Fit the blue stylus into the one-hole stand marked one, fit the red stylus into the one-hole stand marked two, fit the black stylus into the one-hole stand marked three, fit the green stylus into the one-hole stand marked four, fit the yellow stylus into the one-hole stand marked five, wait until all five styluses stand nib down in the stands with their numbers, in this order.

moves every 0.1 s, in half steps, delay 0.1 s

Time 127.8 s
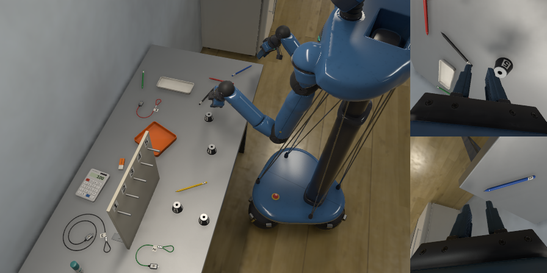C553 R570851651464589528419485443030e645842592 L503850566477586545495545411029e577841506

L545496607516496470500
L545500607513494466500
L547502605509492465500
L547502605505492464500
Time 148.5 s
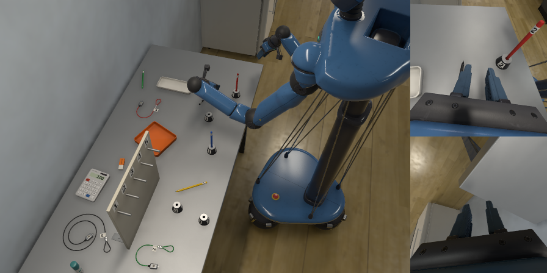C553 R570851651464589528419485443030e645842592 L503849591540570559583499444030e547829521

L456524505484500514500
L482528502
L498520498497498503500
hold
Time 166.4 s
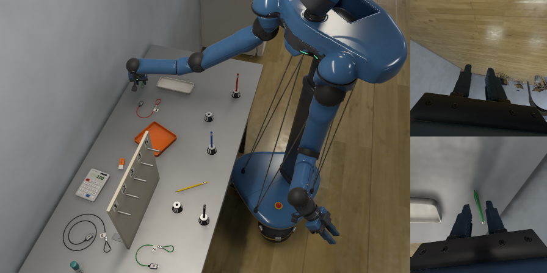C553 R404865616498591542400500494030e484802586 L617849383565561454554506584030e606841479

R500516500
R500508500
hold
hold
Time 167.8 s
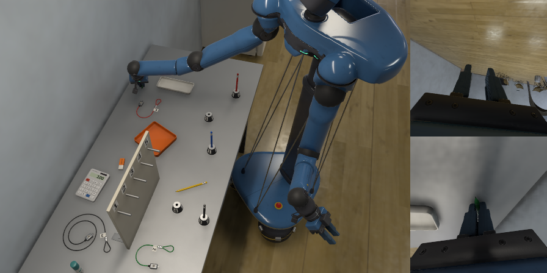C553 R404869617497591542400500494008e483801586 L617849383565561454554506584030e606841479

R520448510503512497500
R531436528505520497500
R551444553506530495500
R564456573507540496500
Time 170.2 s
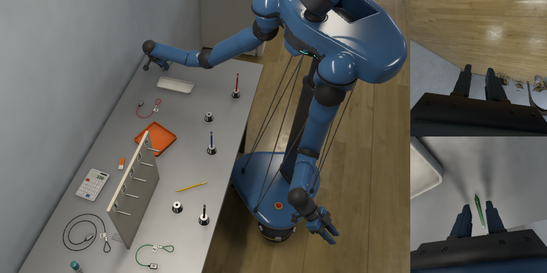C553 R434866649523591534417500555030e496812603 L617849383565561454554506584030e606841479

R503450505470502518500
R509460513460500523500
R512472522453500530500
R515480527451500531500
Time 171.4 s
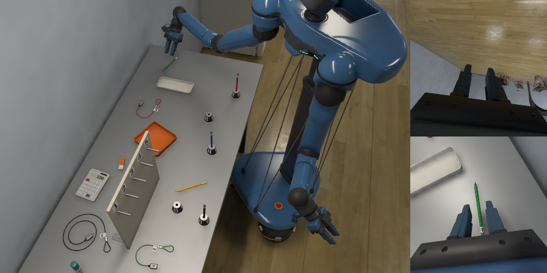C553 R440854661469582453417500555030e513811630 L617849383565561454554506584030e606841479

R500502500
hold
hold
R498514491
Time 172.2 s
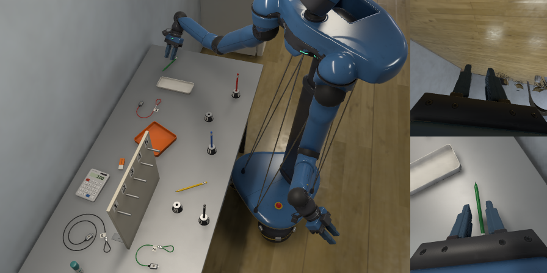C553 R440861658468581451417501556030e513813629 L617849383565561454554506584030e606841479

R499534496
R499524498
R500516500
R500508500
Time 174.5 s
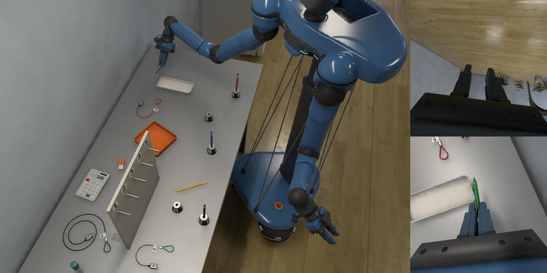C553 R430852634473584453411496544008e510818616 L617849383565561454554506584030e606841479

R485470389510482503500
R488476386509482505500
R492480387510482507500
R496482386512480508500
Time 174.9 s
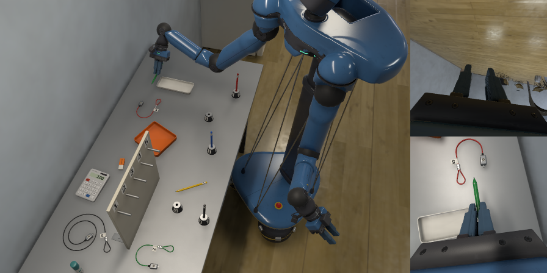C553 R427845610477587456406491532008e508822604 L617849383565561454554506584030e606841479

R499484385512480508500
R503488384510478509500
R505490385509478511500
R507492387511478514500
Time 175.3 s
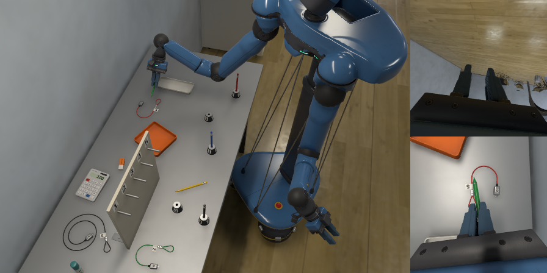C553 R427842584477589461403482515008e509826592 L617849383565561454554506584030e606841479

R511492386510478516500
R513494387509476517500
R515496388511474518500
R517496388511474518500
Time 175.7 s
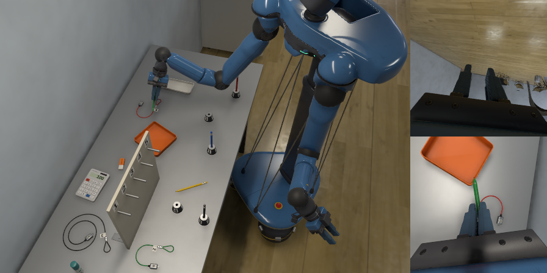C553 R429841559474590464405470497008e513829581 L617849383565561454554506584030e606841479

R519496387511474520500
R523498388510472522500
R524496390508472521500
R526496391508470523500
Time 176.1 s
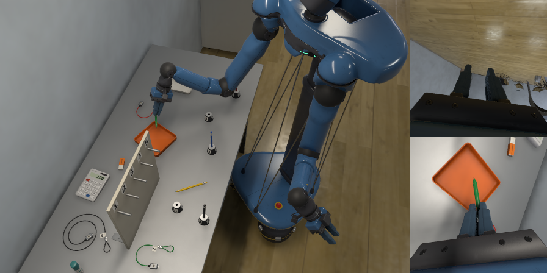C553 R433840534467588466413458475008e518831571 L617849383565561454554506584030e606841479

R526498393510470524500
R528498393511470526500
R530496392511468526500
R534496393511466526500
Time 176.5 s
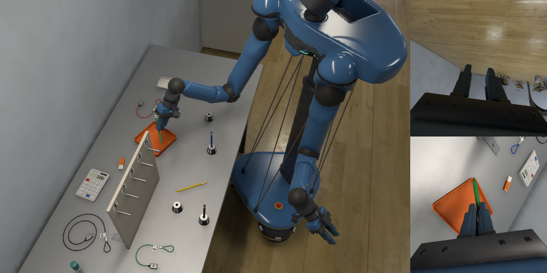C553 R439840510459584465430446453008e524832562 L617849383565561454554506584030e606841479

R533498395511466526500
R535500398511468526500
R537498398512466529500
R536498400512466529500
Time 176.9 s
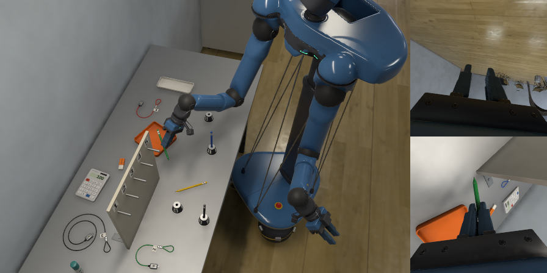C553 R447839487452579461456440433008e528832555 L617849383565561454554506584030e606841479

R538498401515466527500
R539498399517466528500
R538498401516466530500
R539498403516466530500
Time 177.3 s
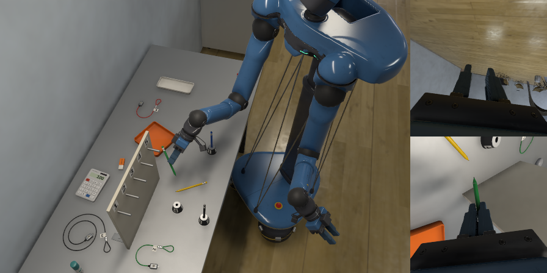C553 R455839465447572456489443419008e532830547 L617849383565561454554506584030e606841479

R538500407518466530500
R538498409521464534500
R537498413523464534500
R530496421525466535500
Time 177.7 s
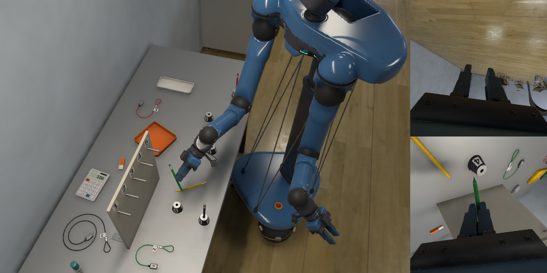C553 R464839444442566452524457413008e535827538 L617849383565561454554506584030e606841479

R518496432527466535500
R499496456528472533500
R481498480527478529500
R476504497520486518500
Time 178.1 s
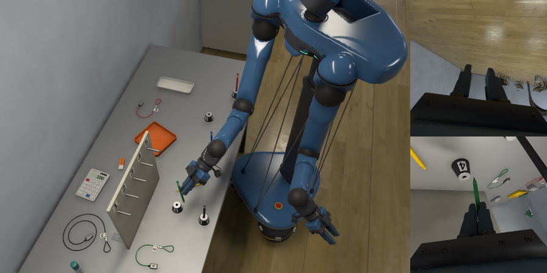C553 R468839429438560450553485417008e536822530 L617849383565561454554506584030e606841479

R477510506511494512500
R488508507507498506500
R497502503
hold
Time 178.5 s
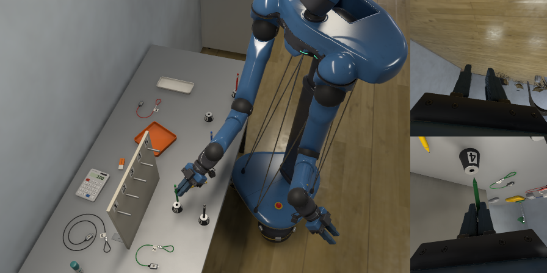C553 R463840429435558452560500420008e535821529 L617849383565561454554506584030e606841479

hold
R500500500
hold
R498500499
R494502498
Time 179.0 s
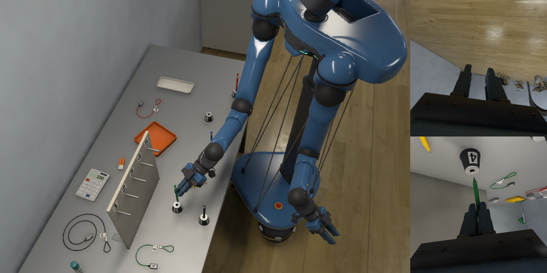C553 R463840429435559452560500420008e535821528 L617849383565561454554506584030e606841479

R492506498
R494512498
R496518501
R498524501
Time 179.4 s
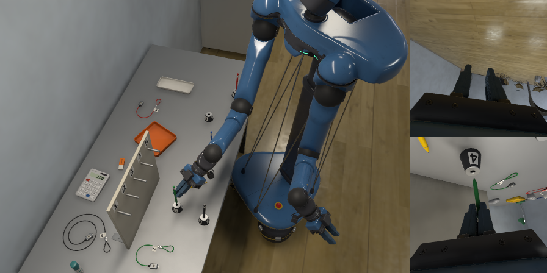C553 R462842428435559452560500420008e534820528 L617849383565561454554506584030e606841479

R500528500
R502528501
R502526501
R500524500
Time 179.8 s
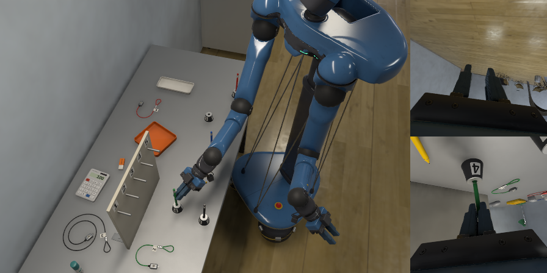C553 R462848429435559452560500420008e534821529 L617849383565561454554506584030e606841479

R500518500
R500510500
R500506500
hold
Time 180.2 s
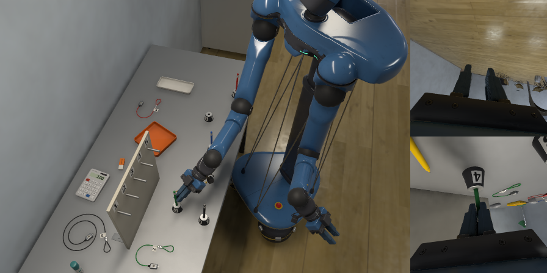C553 R462852429435559452560500420008e534821529 L617849383565561454554506584030e606841479

hold
hold
R500498500500500500522
hold
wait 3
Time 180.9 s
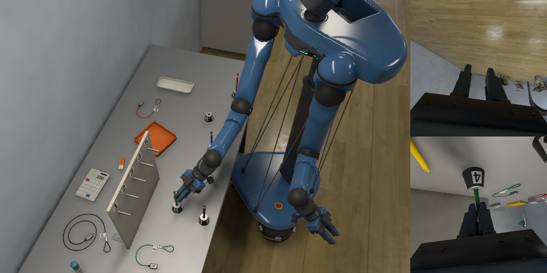C553 R462852428435559452560500420015e534821529 L617849383565561454554506584030e606841479

hold
hold
hold
R512492510
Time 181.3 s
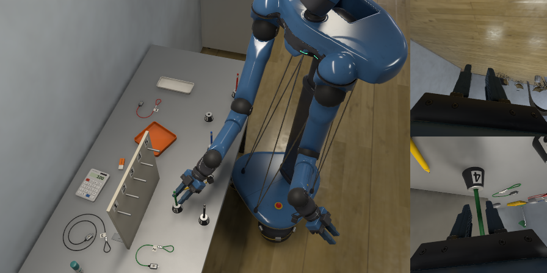C553 R462852428435559452560500420030e534821529 L617849383565561454554506584030e606841479

R522484517501502498500
R533478529503506490500
R542480542510512482500
R545492553515518469500
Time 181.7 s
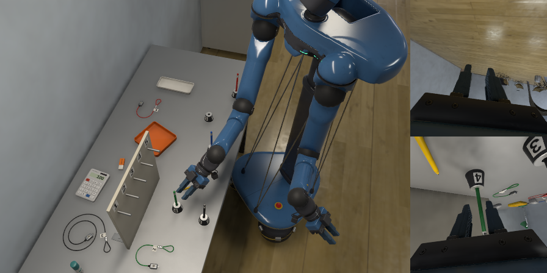C553 R467848433436563455557499418030e537824531 L617849383565561454554506584030e606841479

R547506560520522460500
R548512562521524456500
R548514562523524459500
R545516559522522463500
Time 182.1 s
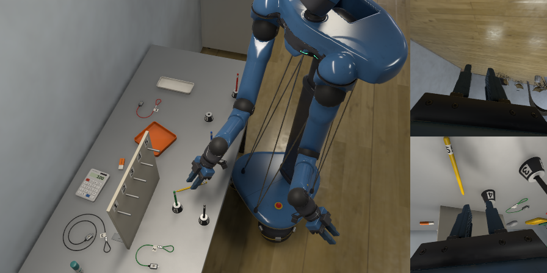C553 R478849446452584475542497409030e537824531 L617849383565561454554506584030e606841479

R538518549518518468500
R522524530510512480500
R509528511505506491500
R503518503
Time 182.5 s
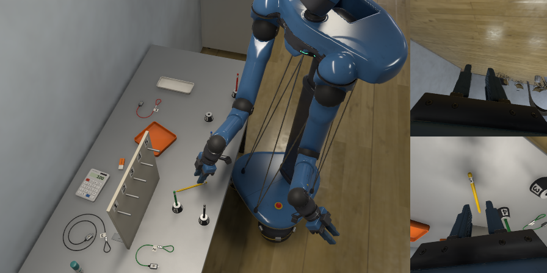C553 R484854455466593488532500405030e536823531 L617849383565561454554506584030e606841479

hold
R499500502
hold
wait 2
R482512497
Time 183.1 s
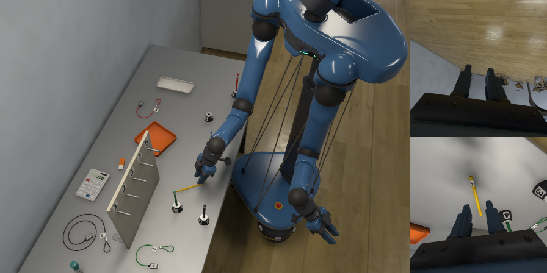C553 R484856455467594489531500405030e536823531 L617849383565561454554506584030e606841479

R466526494
R464536495
R471540498
R482538499
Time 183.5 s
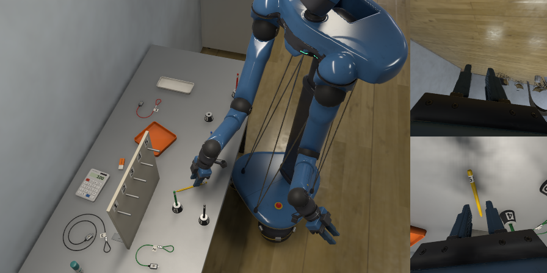C553 R479861454467594489531500405030e534822530 L617849383565561454554506584030e606841479

R490534497500500500500
R496526499
R500516500
hold
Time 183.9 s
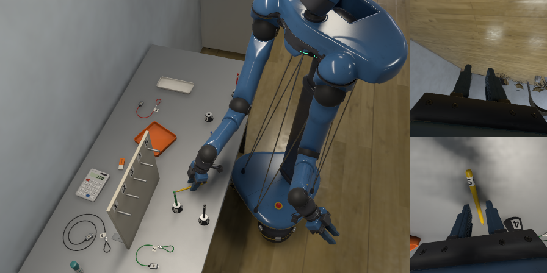C553 R476868454467594489531500405030e532821530 L617849383565561454554506584030e606841479

hold
R500500500500500500470
hold
hold
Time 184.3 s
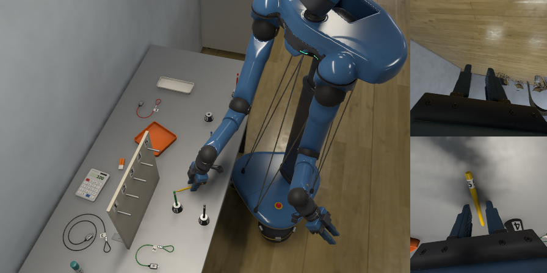C553 R476869454467594489531500405030e533821530 L617849383565561454554506584030e606841479

hold
hold
hold
hold
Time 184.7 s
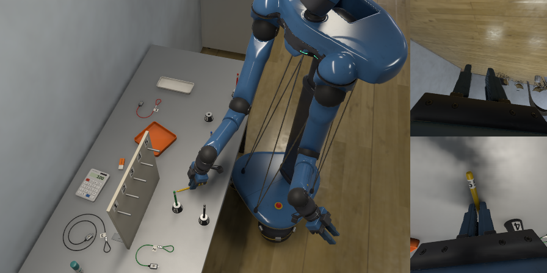C553 R476870454467594490531500405008e533821530 L617849383565561454554506584030e606841479

hold
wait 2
R499482502501496502500
R498464501505488506500
R497456503511478512500
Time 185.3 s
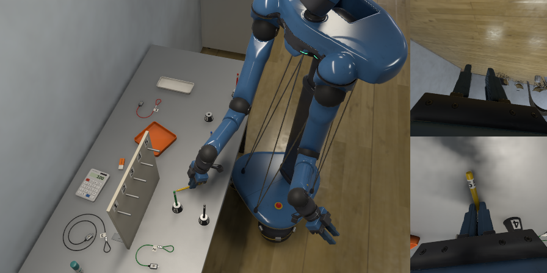C553 R476867454466594489534501406007e533821530 L617849383565561454554506584030e606841479

R498452508518468518500
R498452512525460522500
R497454518528456525500
R498454529529454528500
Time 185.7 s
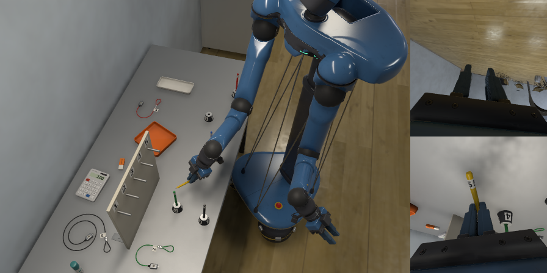C553 R475857456456589492555521419007e535822530 L617849383565561454554506584030e606841479

R499452537531456528500
R501452546534460527500
R502452555536462527500
R506454562536464525500
